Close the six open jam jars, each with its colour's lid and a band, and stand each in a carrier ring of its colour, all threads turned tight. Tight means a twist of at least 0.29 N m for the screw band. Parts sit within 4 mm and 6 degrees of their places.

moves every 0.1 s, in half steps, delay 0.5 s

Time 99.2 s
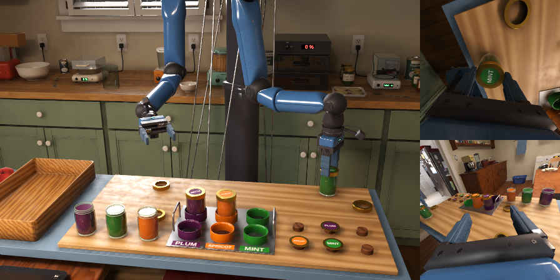C521 R456638612536517408407500464086e460606739 L598661588500600500441500419059e544604646

L403490490498466501500
L403492490500466502500
L403492490501466502500
L403492490500466502500
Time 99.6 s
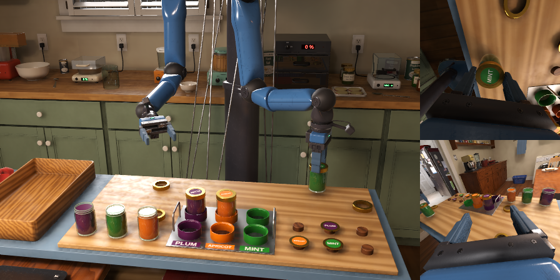C521 R456638612536517408407500464086e460606739 L585656586500600500457501410059e539605649

L403492490500466502500
L403490494500466502500
R504502501500498500500 L402490498500466502500
R524514502500494500500 L402492502500466500500
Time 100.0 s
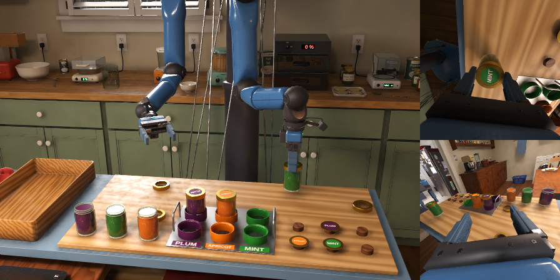C521 R456638612536517408407500464086e460606739 L564654584501600500481500402059e533606656

R547526502502490500500 L402492504500466500500
R568538501502486500500 L404490513500466502500
R582546502502482500500 L407490524500466502500
R586548503500480500500 L414492538500466502500
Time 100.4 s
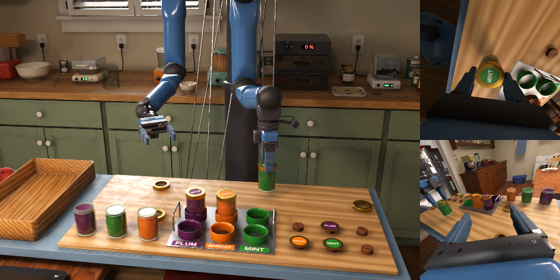C521 R456638612536517408407500464086e460606739 L542652582500600500507500400059e531606660

R584546503500480500500 L421492552500466502500
R576542503500484500500 L431492559500468502500
R565534498498486500500 L444494560501472502500
R558530482 L457494549501478502500
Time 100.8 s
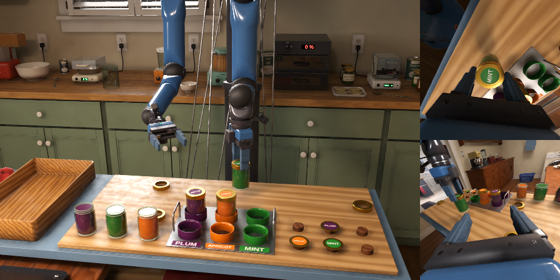C521 R468645612544518412410500456086e460606737 L521651584501600500532500405059e531606661

R554526464 L469496533500484500500
R550518451502498500500 L483498516500490500500
R540514446 L495498505
R532510454
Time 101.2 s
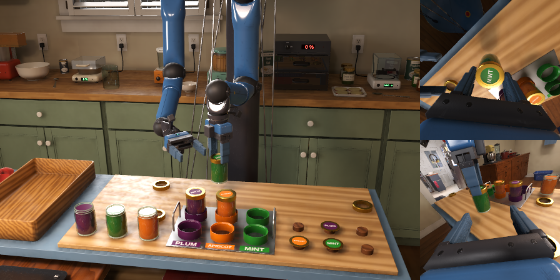C521 R486655613555518418417500444086e460605731 L504650595500600499554499416059e534606667

R523506467
R513502483
hold
hold
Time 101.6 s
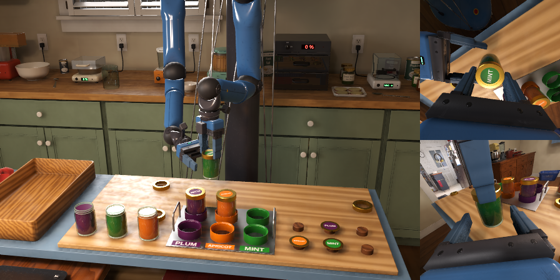C521 R497660604557517420419500442086e462603718 L499649601500600499563499422059e537605670

hold
hold
R500500500500500500460
R500500500500500500460
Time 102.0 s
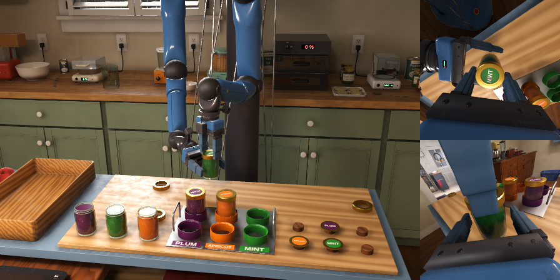C521 R501661598557517420419500442086e464598705 L499650601500600500563500422059e537605670

R500500500500500500460
hold
R500500500500500500460
R502498500500500500460
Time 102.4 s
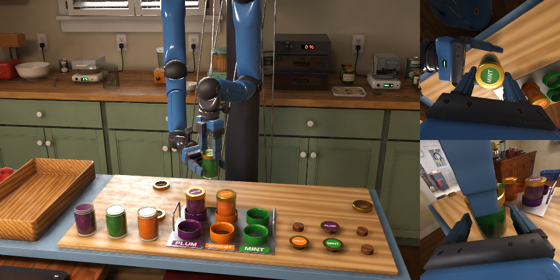C521 R501661598557517420419500442086e464598705 L499649601500600499563499422059e537605670

R502500500500500500490
R502500500500500500490
R502500500500500500490 L498498500500504502500
L498496500500526502500
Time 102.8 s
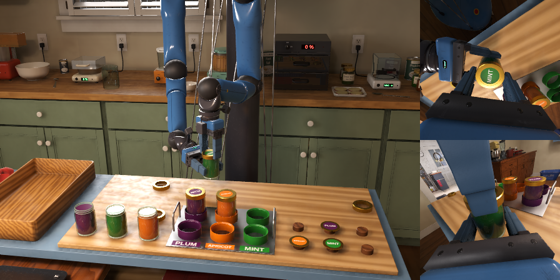C521 R501661598557518420419500442060e464598705 L499649601500600500563499422059e537605670

L500496502500548500500
L500496502500558500500
L498498500500562500500
L498498500500562500500
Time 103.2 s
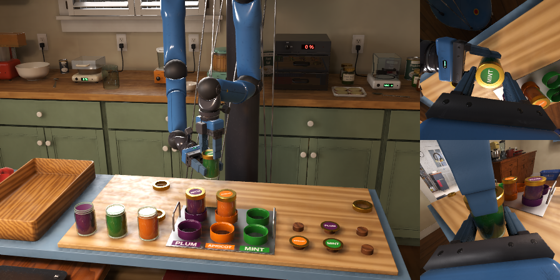C521 R501662598557517420418500442060e464598705 L499650601500600500563499422059e537605670

L498496500500558502500
L500496500500544502500
L500496500500528500500
L498496500500522500500
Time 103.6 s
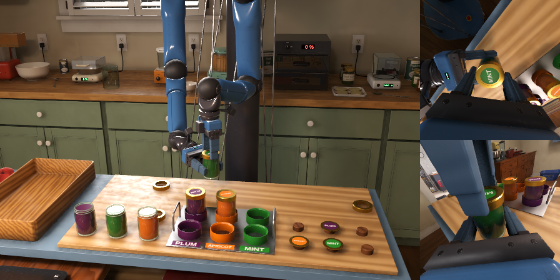C521 R501661598557517420418501442060e464598705 L499649601500600500531500405059e537605670

L498496500500520500500
L498496500498520501500
L498496500498522501500
R501500502 L498496500500536500500
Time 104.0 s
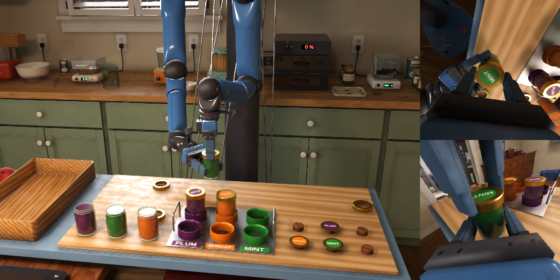C521 R501661598557517420418500442060e464598705 L499650601500600500494500400059e537605670

L498496500500552500500
L500498500498560501500
L500498500498558501500
R500500500500500500500 L500498500500498500500
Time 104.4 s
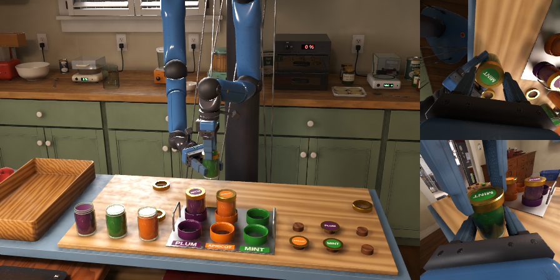C521 R501661598557517420418500442060e464598704 L499650601500600500478500402059e537605670

hold
R498498500 L500496500
hold
hold
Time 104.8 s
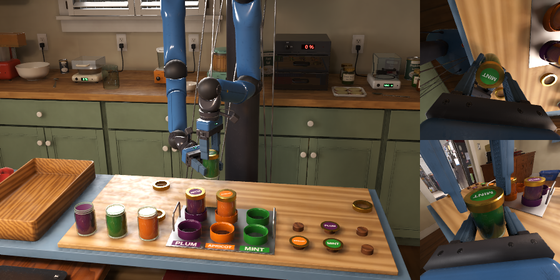C521 R501661598556517419418500443060e464598705 L499650601500600500444500417060e537605670

L500498502500526500500
L500498502500552500500
L501500502500564500500
L500500500500566500500
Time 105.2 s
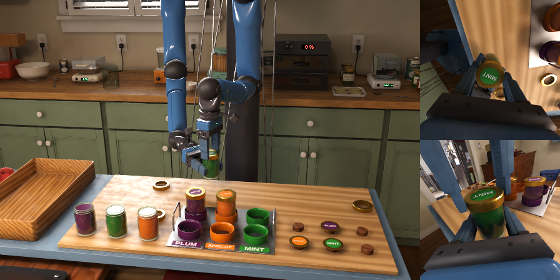C521 R501661598557517420418500442059e464598705 L499650601500600500448500414059e537605670

L500500502500568500500
L500500502500566500500
L500500502500542500500
L500500500500518500500
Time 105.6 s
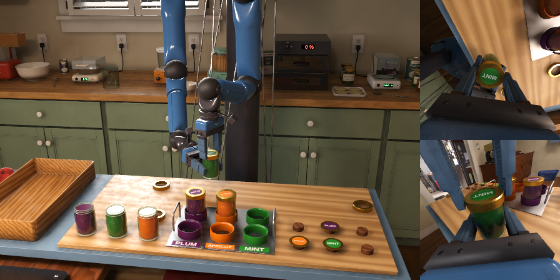C521 R501661598555517419417500444059e464598705 L499650601500600500429500429059e537605670

R502496500 L500500500
hold
R502496500498498500528 L500500502500500500500
hold
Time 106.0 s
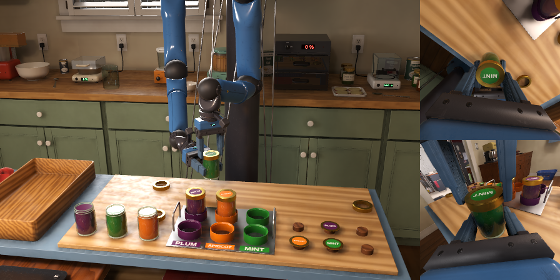C521 R501662598555517418417500444058e464599706 L499650601500600501406500467060e537605670

hold
L500500500
hold
hold
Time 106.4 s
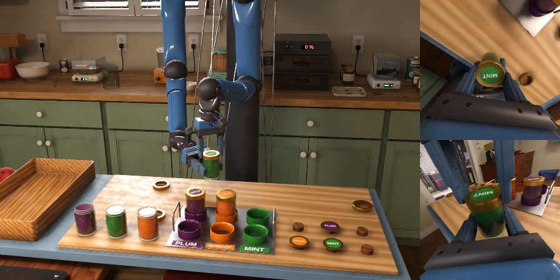C521 R501662598556517419418500443058e464598705 L499650601500600501405500470059e537605670

R497500505 L500492498500498500500
R483496527 L502466492498488501500
R466488551 L507440481495478503500
R450472566 L515436456491472504500
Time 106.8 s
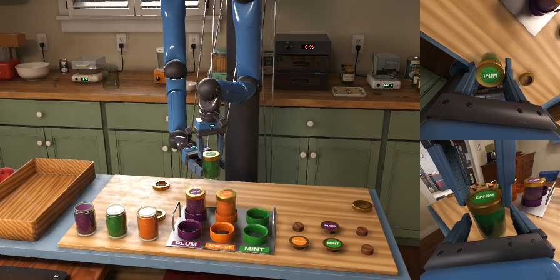C521 R501661597557517419418500443086e464598705 L499650601500600501404500470059e537605670

R442456568 L523448432486470505500
R442434549 L530468415488468505500
R446416528 L534482407493468502500
R449406514500498500500 L534490405498468501500
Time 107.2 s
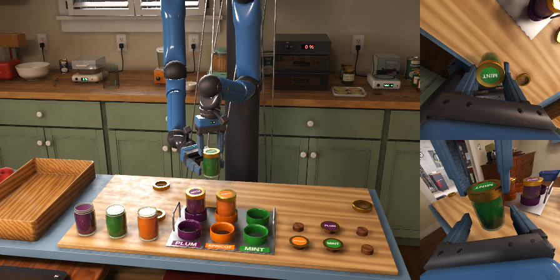C521 R499661601557517419418500443086e463600709 L499645600499600500407499464059e536605669

R450404512 L534492405500468502500
R449404514 L534490407500468500500
R450408516 L535488412502468499500
R455414515 L534488414504468499500
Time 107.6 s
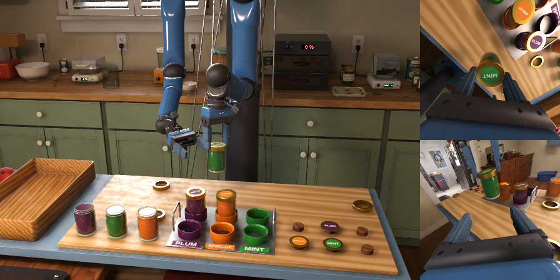C521 R486649614557517419418500443086e460605731 L505636584496600491418492444059e532606661

R462426513 L533490411506468500500
R471442507498498500500 L533492411511466499500
R478456505 L535490412511466499500
R487476501 L535492410506468500500
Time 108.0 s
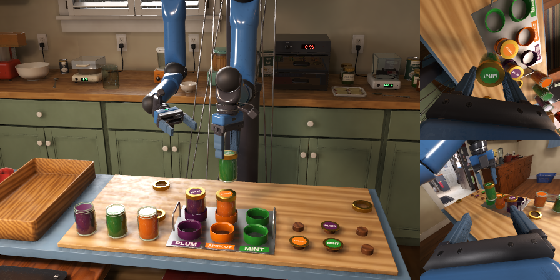C521 R475628617557518420418500442086e461606740 L513635563498600491434492425059e528605645

L533496411502468500500
L529512417498468500500
L527532424498468500500
L520552445498470500500
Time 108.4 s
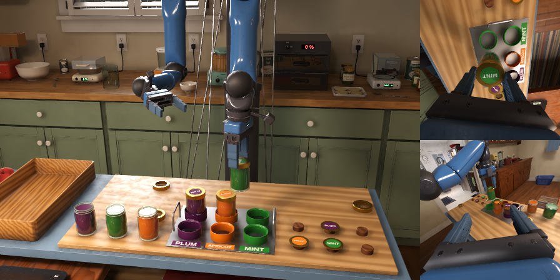C521 R467614619558517420419500441086e461606741 L520633544500600499455499411059e527599624

L512564468498474500500
L503558486498480500500
R500498502 L499542498498484500500
L498522501
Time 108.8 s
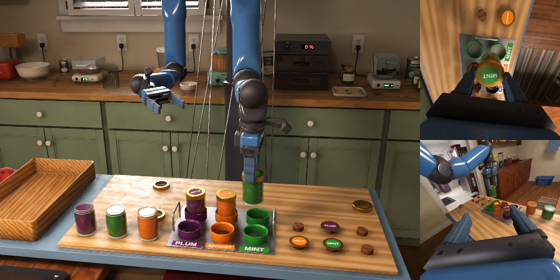C521 R466612619558517420419500441086e461606741 L528635525500600501479501402059e530588606

L497504503500498500500
hold
hold
L500498500
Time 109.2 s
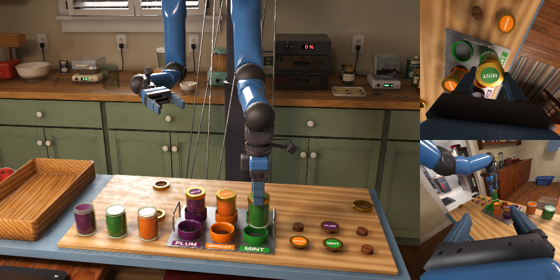C521 R466612619558517420419500441086e461606741 L530648518500600500497500400059e531582598

hold
hold
hold
hold
hold
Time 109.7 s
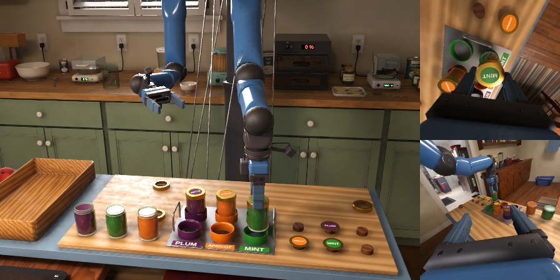C521 R466612619558517420419500441086e461606741 L530650519500600500499500400059e531582598

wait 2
L497510503
L493522502499500498500
L495528503
L498528501
L502526500
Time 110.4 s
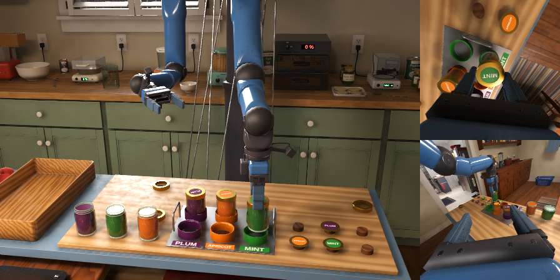C521 R466612619558517420419500441086e461606741 L530650518500600500499500400059e531582598

L502520500
L502510500
hold
hold
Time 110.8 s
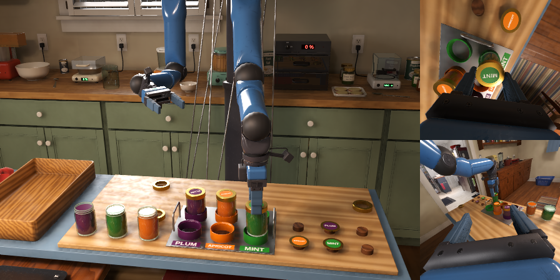C521 R466612619558517420419500441086e461606741 L529655519501600500499500400059e530582598

L500500500500500498515
hold
L500500500500500500500
hold
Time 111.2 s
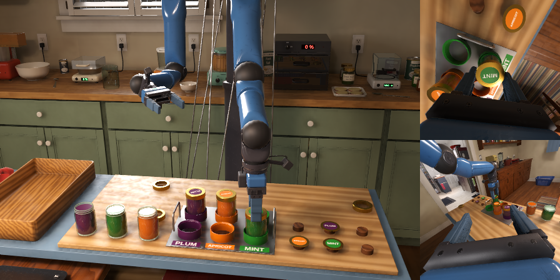C521 R466612619558517420419500441086e461606741 L529660519501600500499500400059e530581596

hold
hold
L507488498500500498500
L520468495499500496500
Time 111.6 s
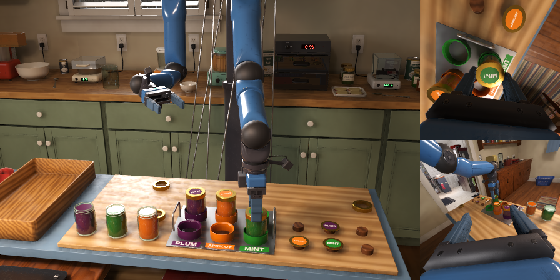C521 R466612619558517420419500441086e461606741 L529660519501600500499500400063e530580596

L538454487500500492500
L558454482501502490500
L572456475499502489500
L577460474499500489500
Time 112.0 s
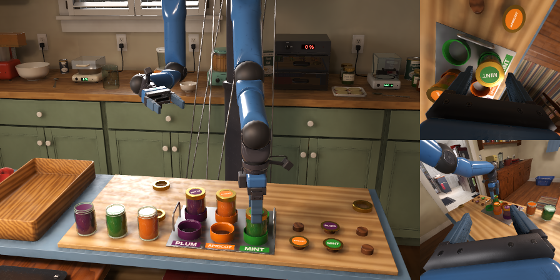C521 R466612619558517420419500441086e461606741 L529659519501600500499500400074e530580596

L572468477501500490500
L561474480501502490500
L547482485500502492500
L534492488500500494500
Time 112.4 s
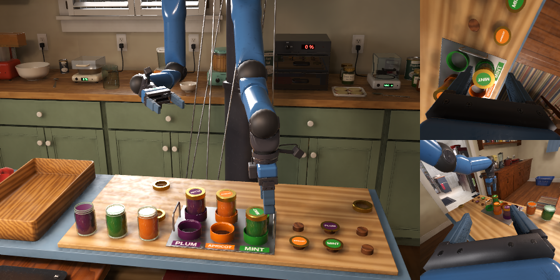C521 R466612619558517420419500441086e461606741 L539650515507600499498500400074e532579595

L522498493
L511498499500500498500
hold
L498500500
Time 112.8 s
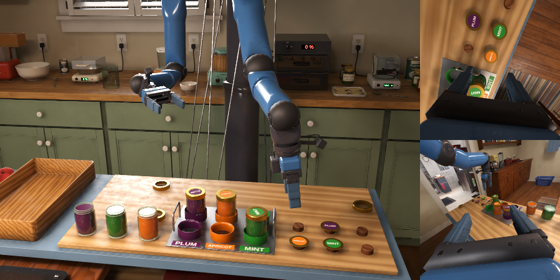C521 R466612619558517420419500441086e461606741 L554644511515599499498500400074e538573590

hold
hold
R500504500 L500504500
R500514500e500514500 L500514500e500516502
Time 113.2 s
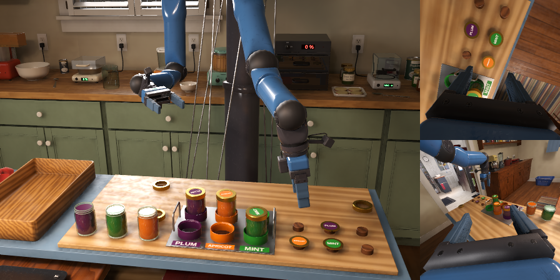C521 R466612619558517420419500441086e461606741 L558643509517599500498500400074e540570588

R500528500e500532500 L500528500e500536502
R500542500e500542500 L500542502e500544502
R500550500e500542502 L500550500e500538498
R500550500e500540502 L500550500e500538498
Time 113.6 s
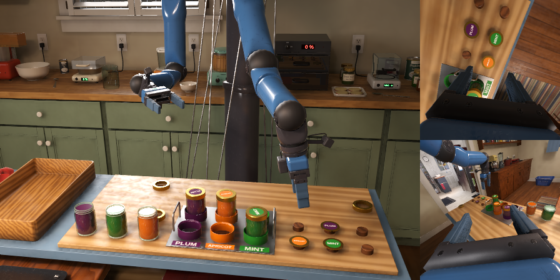C521 R466612619558517420419500441086e461606741 L558643509517599500498500400074e539570587

R500542500e500540500 L500542500e500540500
R500538502e500540500 L500538500e500540500
R500540502e500540500 L502538500e500540500
R500540500e500540500 L500538500e500542500
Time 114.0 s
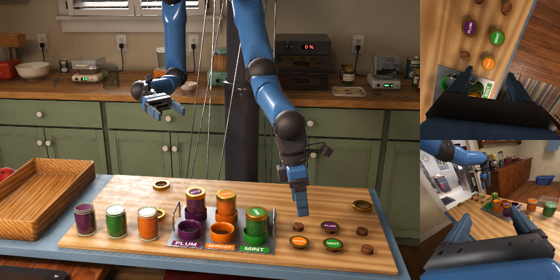C521 R466620619558517420419500441086e461612741 L558651509517599500498500400074e539576588

R500540500e500540500 L500540500e500542500
R500534500e500540500 L500536500e500544502
R500524500e500538500 L500524500e499544504
hold
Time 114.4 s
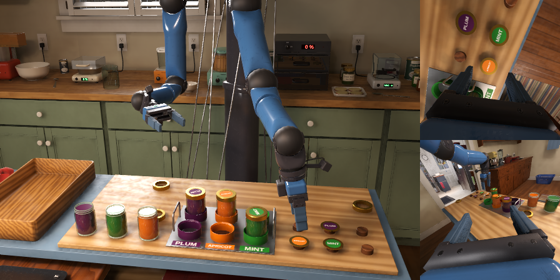C521 R466629619558517420419500441086e461621741 L558661509517599500498500400074e539584587

hold
hold
hold
hold
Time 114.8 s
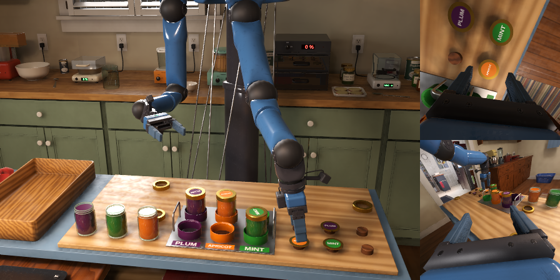C521 R466638619558517420419500441086e461630741 L558669509517599500498500400074e539594587

L503518503
L507532506
L505534503
L502526500
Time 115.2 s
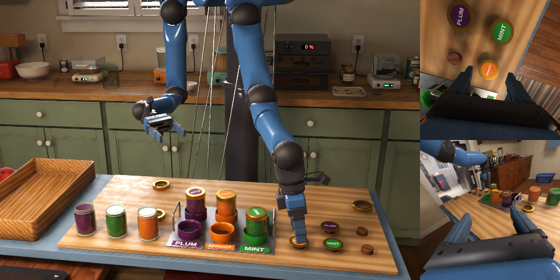C521 R466638619558517420419500441086e461633741 L558669509517599500498500400074e539597588

L500512500
hold
L500500500
hold
